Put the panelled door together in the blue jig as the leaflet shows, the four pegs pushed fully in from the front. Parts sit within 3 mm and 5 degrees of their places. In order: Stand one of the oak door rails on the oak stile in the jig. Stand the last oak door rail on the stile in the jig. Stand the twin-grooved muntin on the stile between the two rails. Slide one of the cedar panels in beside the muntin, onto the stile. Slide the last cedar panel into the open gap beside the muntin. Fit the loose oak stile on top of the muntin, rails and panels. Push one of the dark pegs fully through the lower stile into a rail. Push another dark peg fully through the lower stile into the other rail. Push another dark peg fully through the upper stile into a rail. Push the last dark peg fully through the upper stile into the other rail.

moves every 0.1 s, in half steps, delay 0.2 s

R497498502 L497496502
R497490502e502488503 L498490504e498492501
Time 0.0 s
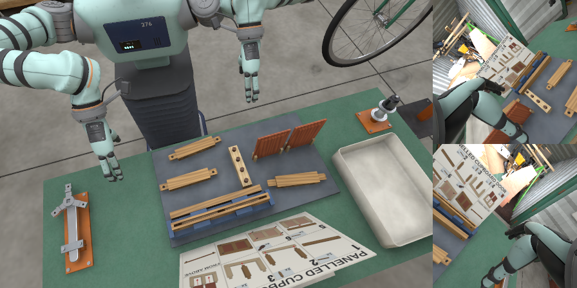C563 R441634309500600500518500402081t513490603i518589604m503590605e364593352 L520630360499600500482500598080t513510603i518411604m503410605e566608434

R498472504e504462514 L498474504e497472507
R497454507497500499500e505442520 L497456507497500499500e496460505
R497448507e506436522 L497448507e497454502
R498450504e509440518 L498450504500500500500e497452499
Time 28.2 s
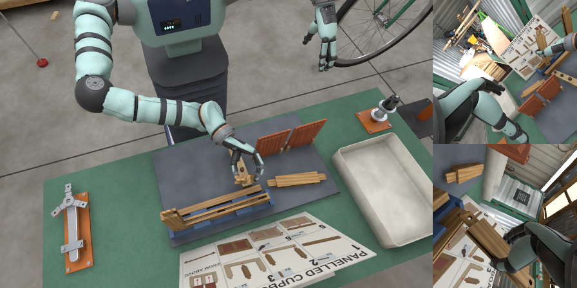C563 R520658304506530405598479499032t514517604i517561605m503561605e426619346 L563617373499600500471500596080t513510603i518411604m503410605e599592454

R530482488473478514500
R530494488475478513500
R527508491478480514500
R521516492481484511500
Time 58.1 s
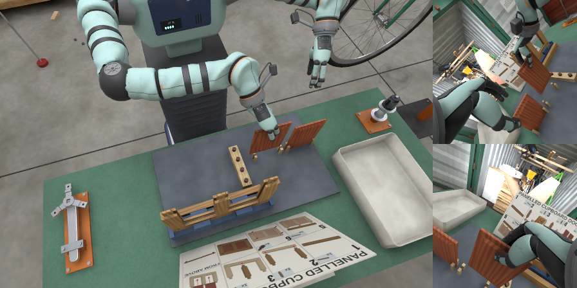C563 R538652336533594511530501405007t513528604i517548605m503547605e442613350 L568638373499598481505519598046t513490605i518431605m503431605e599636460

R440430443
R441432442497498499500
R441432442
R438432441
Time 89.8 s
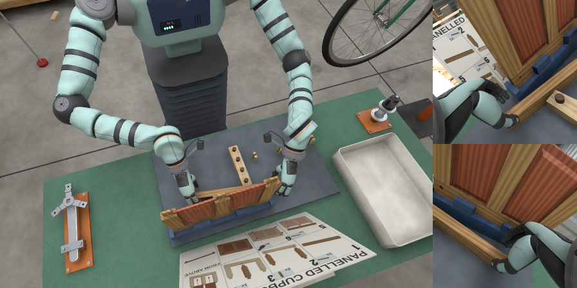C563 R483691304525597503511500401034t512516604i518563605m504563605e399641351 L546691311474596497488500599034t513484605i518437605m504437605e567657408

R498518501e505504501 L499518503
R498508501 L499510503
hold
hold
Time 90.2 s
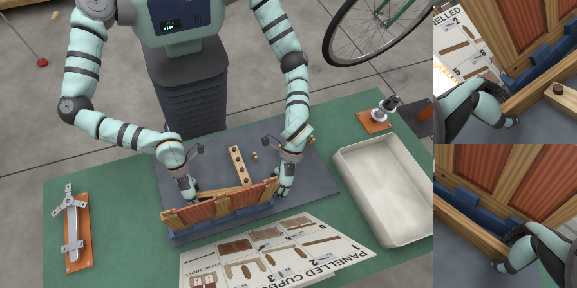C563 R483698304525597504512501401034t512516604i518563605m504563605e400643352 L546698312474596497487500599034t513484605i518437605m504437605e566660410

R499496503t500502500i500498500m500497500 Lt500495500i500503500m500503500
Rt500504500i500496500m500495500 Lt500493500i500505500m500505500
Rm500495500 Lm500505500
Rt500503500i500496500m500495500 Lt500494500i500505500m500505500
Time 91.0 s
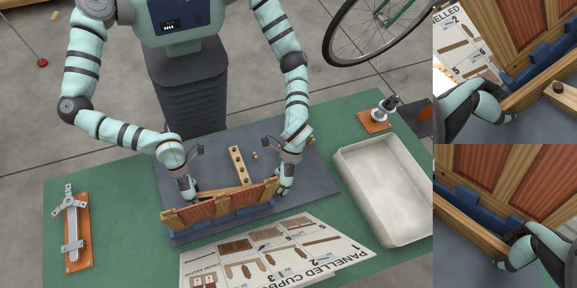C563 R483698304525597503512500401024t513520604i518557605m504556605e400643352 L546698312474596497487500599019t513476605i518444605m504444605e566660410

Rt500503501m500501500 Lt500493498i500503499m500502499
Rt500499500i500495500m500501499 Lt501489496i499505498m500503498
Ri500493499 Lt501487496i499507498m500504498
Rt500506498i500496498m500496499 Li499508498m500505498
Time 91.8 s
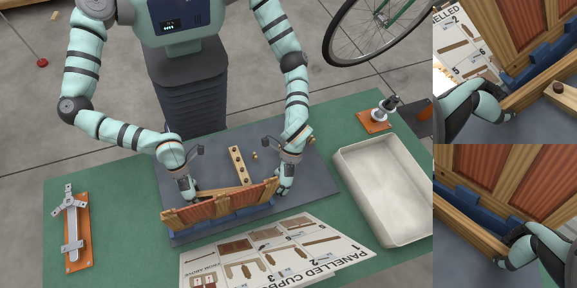C563 R483698304525597504512500401017t513523604i518551605m504552605e400643352 L546698312474596497487500599015t513474605i517446605m504445605e566660410

R499478503t501512497i500492497m500495498 L499478503
R499468503 L499468503
R499462503 L499462503
R499466503 L499464503
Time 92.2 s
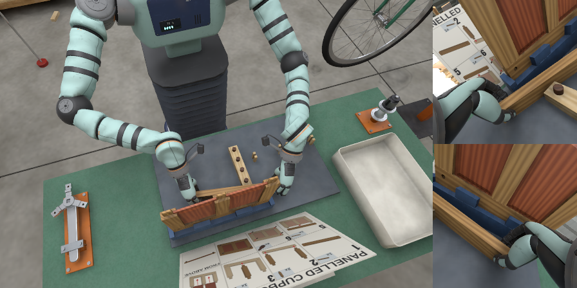C563 R483696304525597503512500401016t513524605i517552606m503552605e400643352 L546696312474596497486500599015t513474605i518446605m504445605e566659410

R499474503 L499474503
R498484501 L498484501
hold
hold
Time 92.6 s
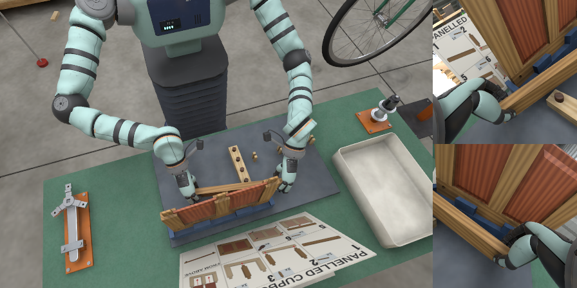C563 R483690304525597503512500401015t513524605i518552605m503552605e399640351 L546690312474596496487500599015t513474605i518446605m504445605e568657409

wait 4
R501496502 L501496502
hold
hold
hold
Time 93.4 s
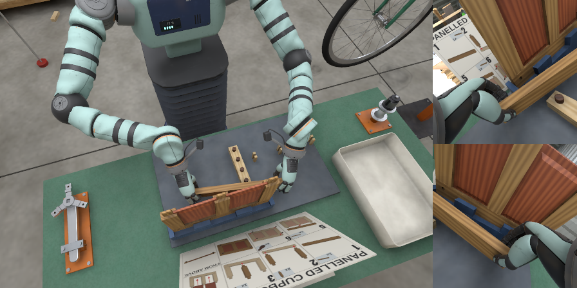C563 R484690304525597503512500401015t513524605i518552605m503552605e399639351 L546690312474596497487500599015t513474605i518446605m504445605e568657409

R499482503500498500500 L499482505
R498462501 L497462507500498500500
R498438501500496500500 L497438507500496500500
R497418499500494500500 L496418509500494500500
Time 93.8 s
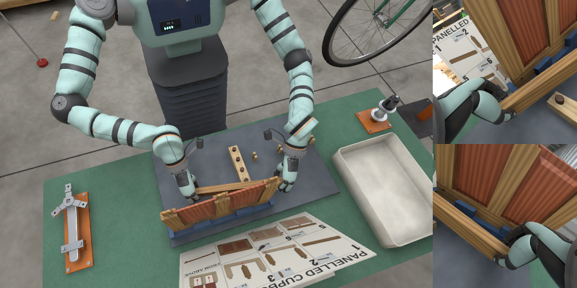C563 R484687304525597504513500401015t513524605i518552605m503552605e399639351 L546687312474596497486500599015t513474605i518446605m504445605e568657409

R496406498500494500500 L496404512500494500500
R499400498500494500500e497442488 L496400512500494500500
R499398498500494500500 L496398512500494500500
R498398497500494500500 L495396510500494500500
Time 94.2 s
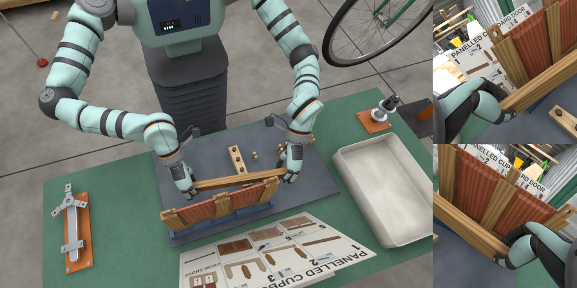C563 R483670303525597505517500401015t513524605i518552605m503552605e397630349 L545670314474596495482500598015t513474605i518446605m504445605e572651407

R498398497500492500500 L495396510500494500500
R495400496500492500500 L493400511500494500500
R493406493500494500500 L490406506500494500500
R490416483500494500500i499493498m500494497 L485416495500494500500e486452466
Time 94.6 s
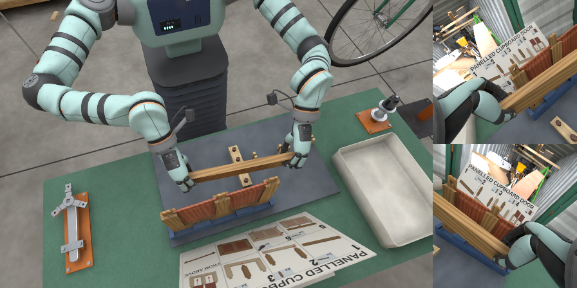C563 R483650302525597506522500402015t513524605i518552605m503552605e396618347 L544650315474596494478500597015t513474605i518446605m504445605e575641404

R480436460500494500500 L477436474500494500500
R472458439500494500500 L467458454500494500500
R465476428500494500500 L462474441500494500500
R464488426500494500500 L461488440499494498500
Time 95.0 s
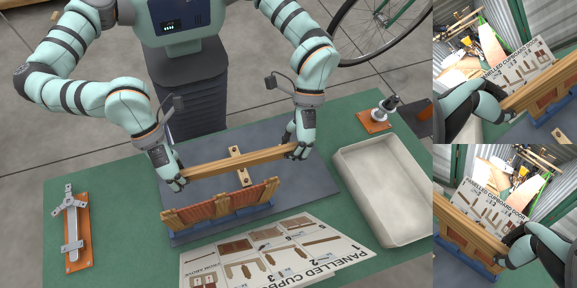C563 R480632295524597507527501404015t513524605i517552605m503552605e397609346 L540632312474596493473500596015t513474605i518446605m504445605e572630397

R471498441 L468498452
R480504463497498499500 L480504470497496499500
R491508485 L490506487
R497506499 L497506499
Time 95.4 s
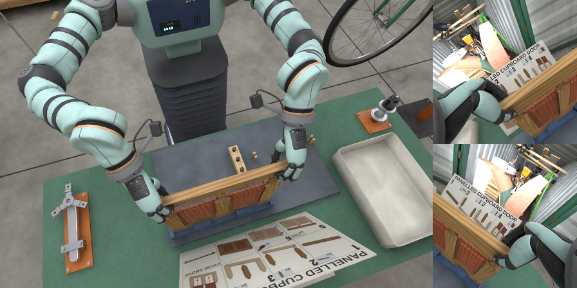C563 R473631280524597509531501405015t513524605i517552605m503552605e401609346 L533631299475597493469499595015t513474605i518446605m504445605e561623388

L502504503
R502498503
hold
hold
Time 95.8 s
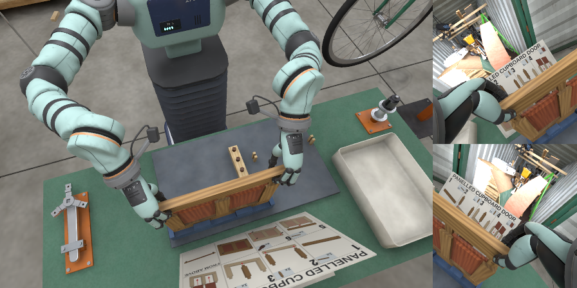C563 R472632279524597508531500405015t513524605i517552605m503552605e401610346 L532632298475596491468500595015t513474605i518446605m504445605e559624387

hold
R500500504 L500500504
R500504504t500511497 L500504504
R500506504 L500506504
R499508503 L500508504
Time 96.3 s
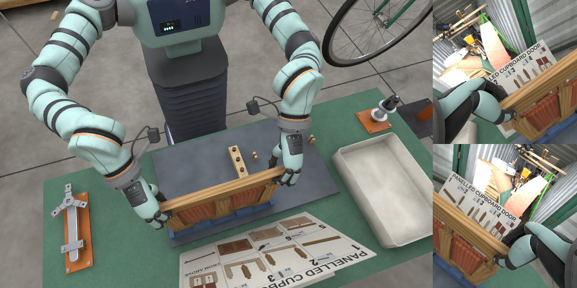C563 R472633279524597508531500405015t513524605i517552605m503552605e401611346 L532633298475596491468500595015t513474605i518446605m504445605e559624387

R499508503 L500508504
R499508503 L500508504
R499508503 L499508503
R499508503 L499508503
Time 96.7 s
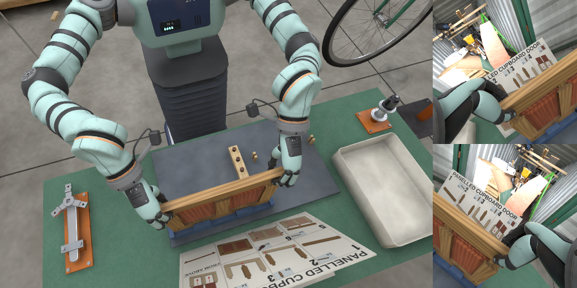C563 R473635279524597508531500405015t512524605i517552605m503552605e401612346 L532635298475596491468500595015t513474605i518446605m504445605e560626388

R500506504 L500506504
R500506504 L500506504
R499508503 L500508504
R499508503 L500508504
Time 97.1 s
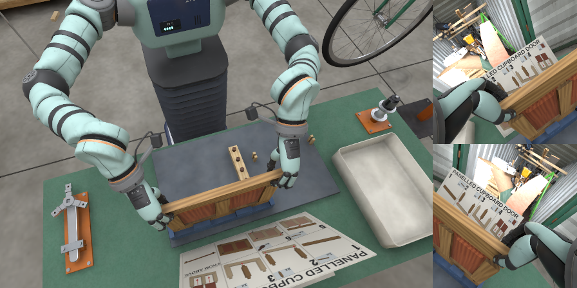C563 R473637279524597508531500405015t512524605i517552605m503552605e400613346 L532638298475597491468500595015t513474605i518446605m504445605e560627388

R499508503 L500508504
R499506503 L499508503
R499506503 L499506503
R500506504 L500504504
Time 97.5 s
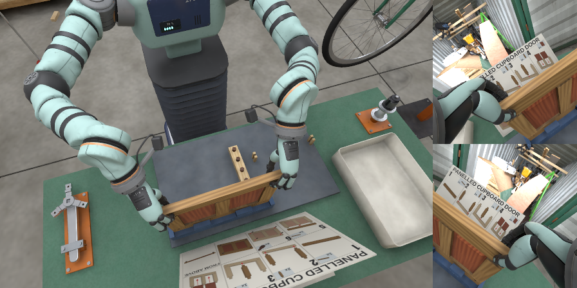C563 R472640279524597508531500405015t512524605i517552605m503552605e400615346 L532640298475596491468500595015t513474605i518446605m504445605e560629388

L500502504
hold
hold
hold
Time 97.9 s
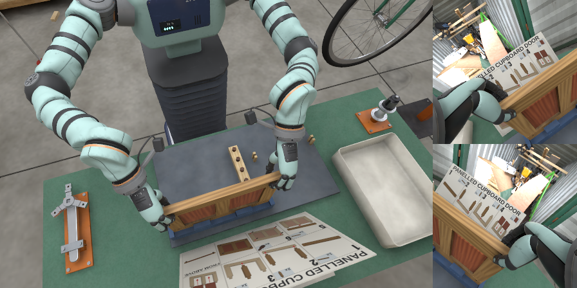C563 R472642279524597508531500405015t512524605i517552605m503551605e400616346 L532642298475596491468501595015t513474605i518446605m504445605e560630389

Lt502490497i499506498
Lt501500500i500496501m500499500
Lt500515502i501483502m500488502
Lt499529501i502472501m501475502
Lt500534498i502474499m502472500
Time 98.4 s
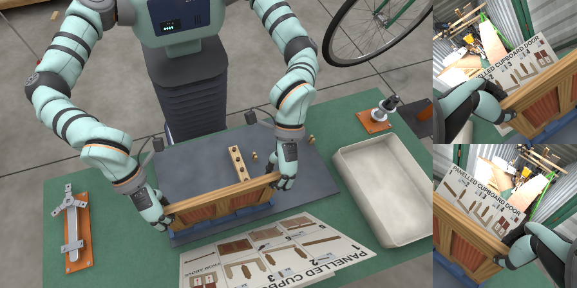C563 R472642279524597508531500405015t512524605i517552605m503551605e400616346 L532642299475596491468501595018t513475605i518444606m504444606e560630389

Li501483497m502480499
Li501490497m501486498
hold
hold
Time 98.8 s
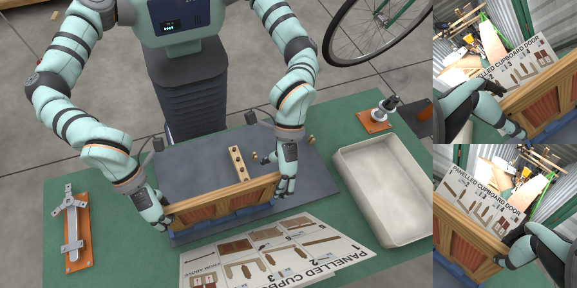C563 R472642279524597508531500405015t512524605i517552605m503551605e400616346 L532642298475596491468500595078t513507604i519417606m505416607e560630389

Lm500499499
R499500503t500510497i500496499
Rt499501500i501506502m501501500
Rt499486502i501518503m500512503
Rt499472500i502528501m501528502
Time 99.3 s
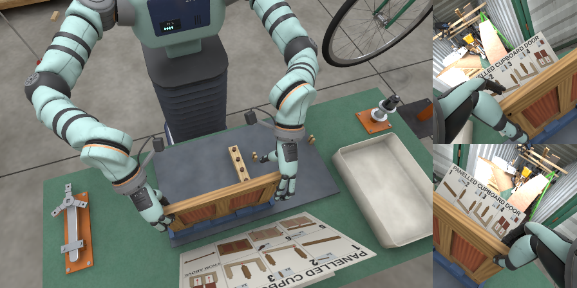C563 R472642279524597508531500405016t512523605i517552606m503551605e400616346 L532642299475596491468500595080t513510603i520412605m505411605e560630389

Rt501472499i502525499m502533500
Ri501518497
Rt501488498i501512497m502514498
hold
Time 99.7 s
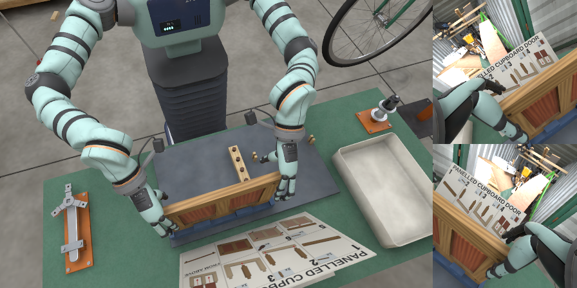C563 R472642279524597508531500405069t512498605i520580607m504580607e400616346 L532642298475596491468500595080t513510603i520412605m505411605e560630389

hold
hold
R499486503t500507501i500495501m500496500 L499488503t500492501i500505500m500505500
R500474504i500495501 L500476504
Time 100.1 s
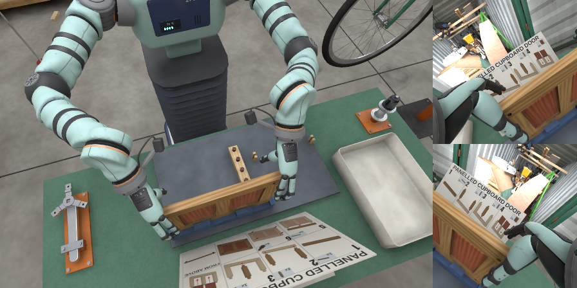C563 R472642279524597508531500405081t513490603i520588605m506589605e400616346 L532642298475596491468500595080t513510603i520412605m505411605e560630389

R496456509i500495501m500496500 L499458510500502500500i500504500m500505500
R491442515497496502500i500500499m500496500 L496442516500506500500t499495500i500502499m500507500
R475442532495494503500i500502499m500496500 L491432531500512500500t499491500i500505498m500512500
R458450547490492504500i500503498 L486428546501518497500t500487500m500512500
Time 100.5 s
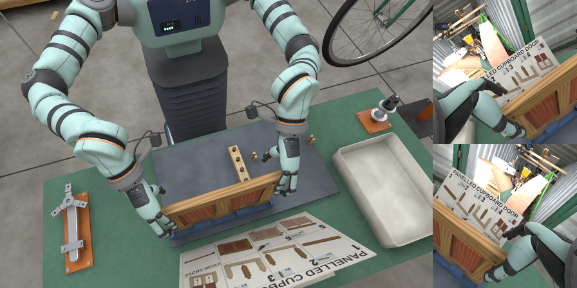C563 R472635280524597508532500405073t513497605i520580607m506585605e400613346 L532636299475596492470500595072t513502604i520420607m505416605e560627388

R443472560489488505500i500503498 L483426557501522497500t500487500i501491497m500512500
R433494571490488506500i500504498 L479424562501526497500t500488500m500512500
R429508576490488506500t500503500i500507498m500499500 L480438559501528497500t500489500m500512500
R428514577490486506500t500507501i500505499m500497500 L484460550501528497500t500497500i500499500m500505500
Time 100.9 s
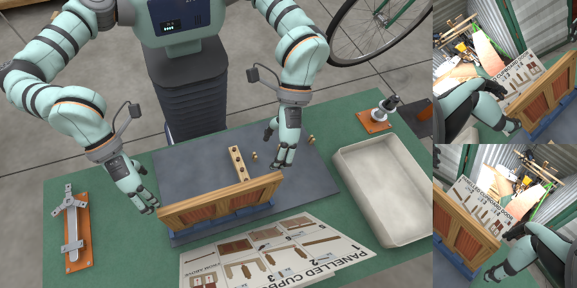C563 R462628290520598502538494408070t513497604i519579607m506582605e387610349 L529620309476597495483501599052t513489604i520419605m505430605e563621389

R428516577491486505500t500499500i501503498m500499500 L489502535501528497500t500498500i499509501m500500499
R429518576491488505500t500498500 L493544519502528499500t500501500i500505501m500502500
R429518576490488506500i501500499m500501500 L497574507502528499500t500498500i500508500m500504500
R428518577490486506500i500499500 L500592500501528497500t500497500i500510500e490574511
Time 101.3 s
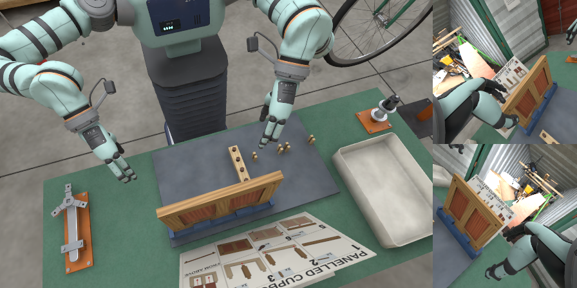C563 R445631307516598494547487413068t513500605i520582606m506580605e366609362 L525617319478597500505502600043t513483604i520419605m505437605e567619391

R432516577491488505500i500499500 L499596498499526498500i500511500m500503500
R438514571491488505500 L497596499499526498500t500497500i500511500
R453510554494490506500 L498598501501526497500i500511500
R471506537498494504500 L500598500501526497500t500498500i500512500
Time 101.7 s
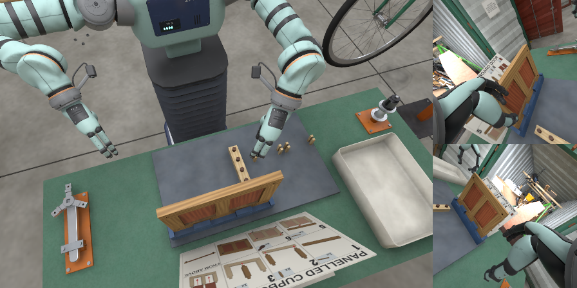C563 R430635322513598487555481419070t513498605i520581606m506580605e349600383 L524637318479598504525501597033t513481605i520430606m505442605e566634394

R485504518 L500598496498528497500t500497500i500500499m500502500
L500598496498528497500t500499500i500502500m500501500e474548511
L498596497501526497500i500502500e471544511
L496594500501526497500t500496499i500506500m500501500
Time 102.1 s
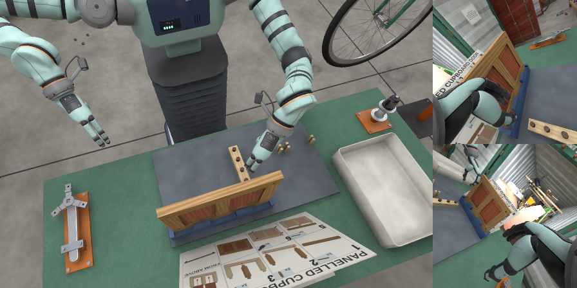C563 R424637329512598485559481421070t513498605i520581605m506580605e347587397 L524660317483598508545501589025t513479605i520439605m505443605e563646397

L497592502498526497500t500501500i500503500m500499500
L498582501498524497500t500501500
L500562500499518498500
R502496503 L500538500499510498500
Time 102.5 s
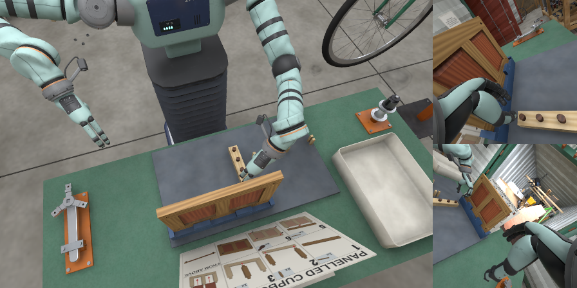C563 R424637328512598485559481421070t513498605i520581605m506580605e347587397 L523681317487599511562500578022t513477604i520442605m505443605e557655399

L501516502499504498500
L499502503
hold
R502496503498500501500
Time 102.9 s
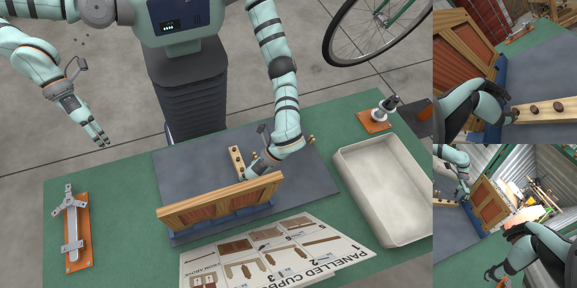C563 R424637328512598485559481421070t513498605i520581605m506580605e347587397 L523689316488599511567499574023t513479604i520442605m505442605e554656398

hold
hold
R499498503
hold
L502496503
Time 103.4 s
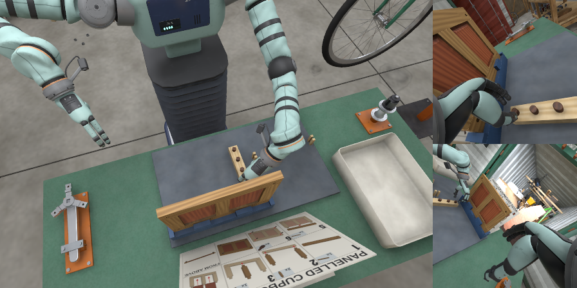C563 R424637328511598484559481421070t513498605i520581605m506580605e347587397 L523689316489599511567499574023t513479604i520442605m505442605e554656399

L504496502
hold
hold
hold
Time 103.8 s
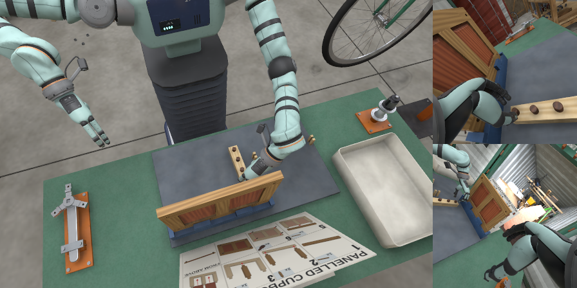C563 R424637328511598484559481421070t513498605i520581605m506580605e347587397 L523689316489599511567499574023t513479604i520442605m505442605e554656399

L500506504500502500500
L500514504
L501520502
L501522502498500501500
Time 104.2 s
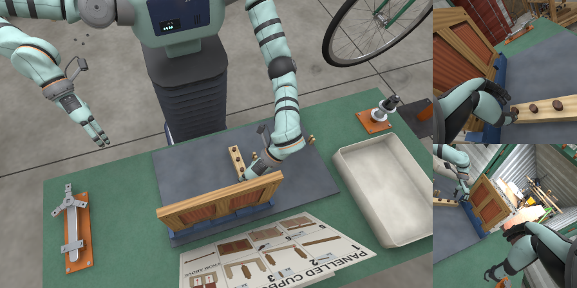C563 R424637328511598484559481421070t513498605i520581605m506580605e347587397 L523690316489599511568499573023t513479604i520442605m505442605e554656399

L502516503
L502508503
hold
hold
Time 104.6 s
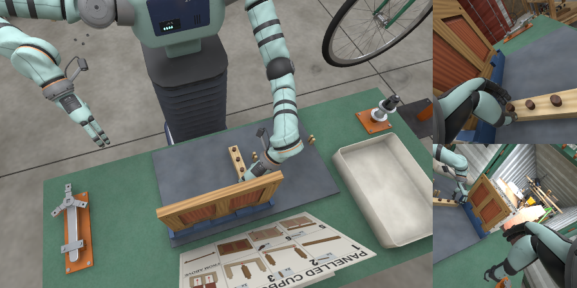C563 R424637328511598485559481421070t513498605i520581605m506580605e347587397 L524695316488599511568500573023t513479604i520442605m505442605e553658399

Lt500497500i500503500m500502500
Lt500495500i500505500m500504500
Li500505500m500504500
Lt500496500i500506500m500504500
Lt500496500i500506500m500504500
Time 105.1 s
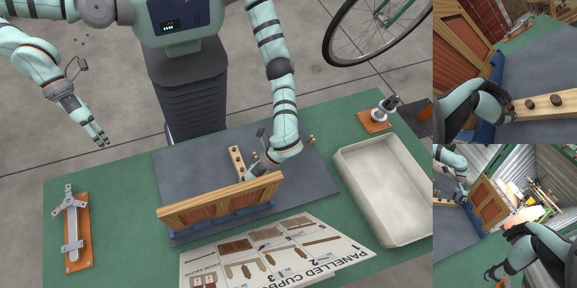C563 R424637328511598484559481421070t513498605i520581605m506580605e347587397 L523695316488599511568500573018t513476604i520446605m505445605e553658399

Lt500496500i500506500m500504500
Lt500496500i500506500m500505500
Lt500501500i500504500m500505500
Lt500498499i499502499m500501500
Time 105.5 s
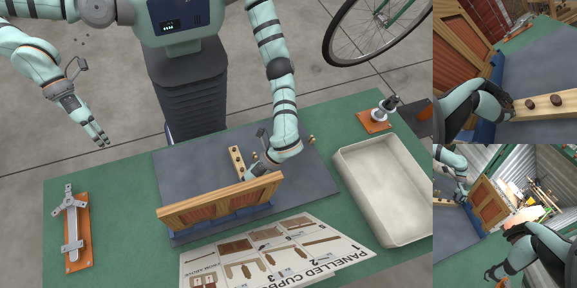C563 R424637328511598484559481421070t513498605i520581605m506580605e347587397 L523695316488599511568500573009t513472605i520451606m505449605e553658399

Lt501493498i499503499m500501499
Lt501489497i499503498m500502498
R502496503 L502490503t501491497
L501480502t501491497i499505498m500504498
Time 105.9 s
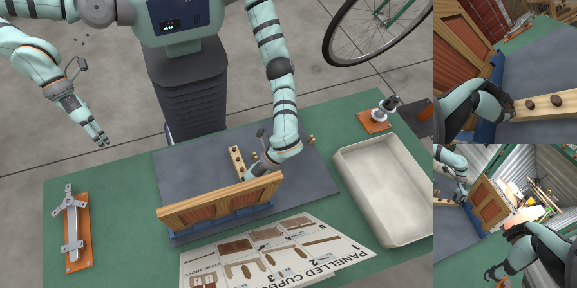C563 R424637328511598485559481421070t513498605i520581605m506580605e347587397 L523695316488599511568500573007t513472604i520453606m505450605e553658399

L501470502t501492498
L502466503
L500470504
L499478503
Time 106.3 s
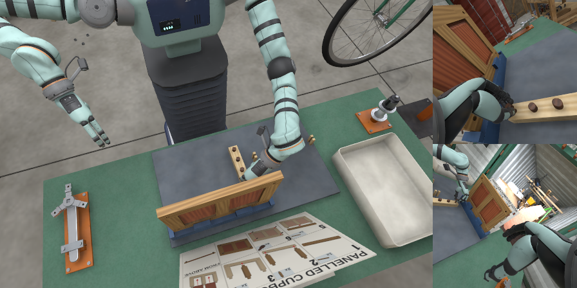C563 R424637328511598485559481421070t513498605i520581605m506580605e347587397 L524691316488599511568500573006t513470604i520453605m506450605e554657399

L501486502
hold
hold
hold
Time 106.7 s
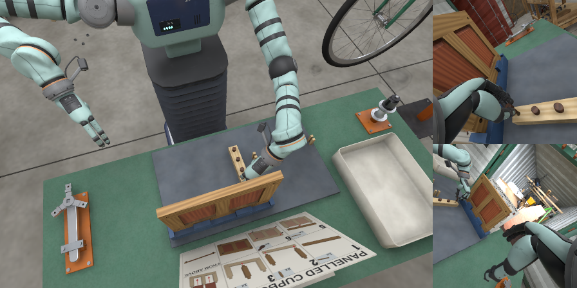C563 R424637328511598484559481421070t513498605i520581605m506580605e347587397 L523687316488599511568500573006t513470604i520453605m506450605e555656398

L502496503496502498500
L502496503491504494500
L500498504485508488500
L501498506480510482500
L503498505476512480500
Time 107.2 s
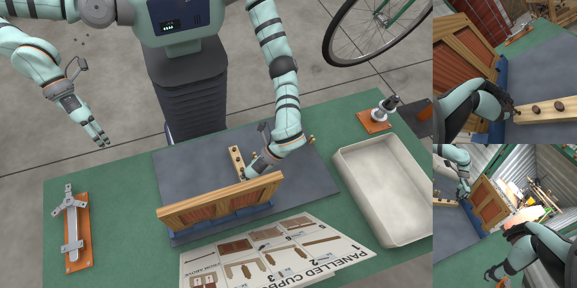C563 R424637328511598485559481421070t513498605i520581605m506580605e347587397 L524687316491599508569501572006t513470604i520453605m506450605e555656399

L502496503474512481500
L502498503474512481500
L503498505476514480500
L503498505476514480500
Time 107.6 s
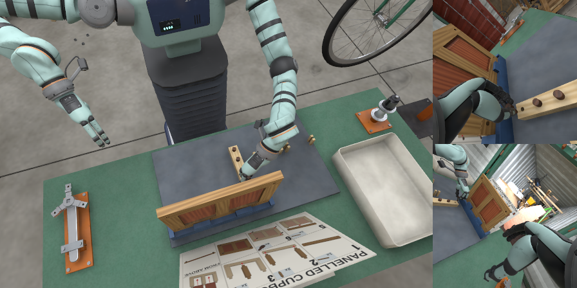C563 R424637328511598485559481421070t513498605i520581605m506580605e347587397 L524687316505599491575502566006t513470604i520453605m506450605e557660403

L503500505476512480500
L504500502475512478500
L504500502473512479500
L503500505474512481500e500520523
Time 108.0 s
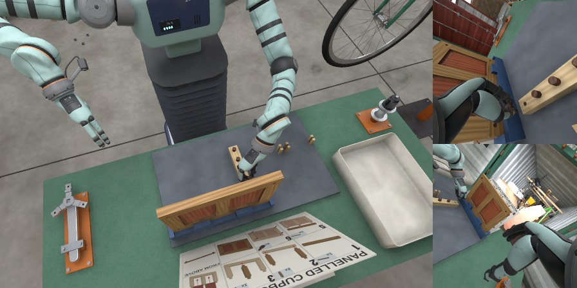C563 R424637328511598485559481421070t513498605i520581605m506580605e347587397 L525687316519594471582501558006t513470604i520453605m506450605e558664407

L503500505476512480500
L503500505475514478500
L505500504473514479500
L505500504474512481500
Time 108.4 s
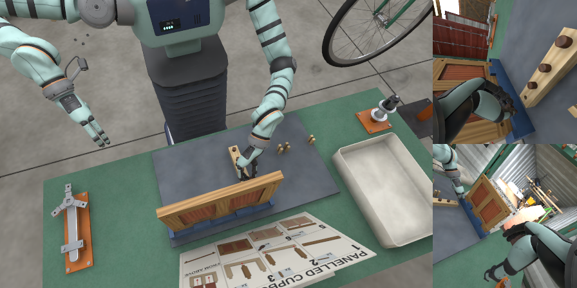C563 R424637328511598484559481421070t513498605i520581605m506580605e347587397 L526687316530582451587498550006t513470604i520453605m506450605e559668412

L505500504476512480500
L505502504475512478500
L505502504473512479500
L504502502474512481500
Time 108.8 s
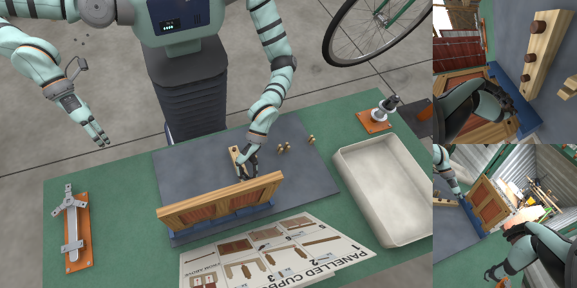C563 R424637328511598485559481421070t513498605i520581605m506580605e346587397 L527688315536565433591493542006t513470604i520453605m506450605e561670418

L504502502476514480500
L507500503475514478500
L507502503473512479500
L505502501474512481500
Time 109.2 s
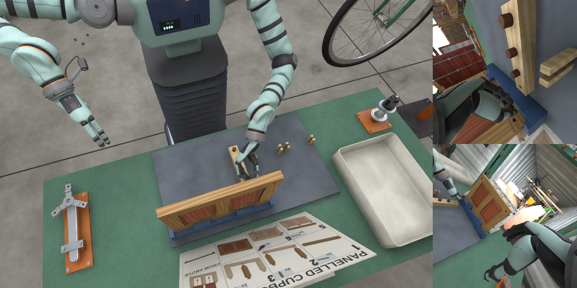C563 R424637329511598484559481421070t513498605i520581605m506580605e347587397 L528688315538545419593485535006t513470604i520453605m506450605e563672422

L504502500477512481500
L507502496482508485500
L508500490488506491500
L505498490492504495500
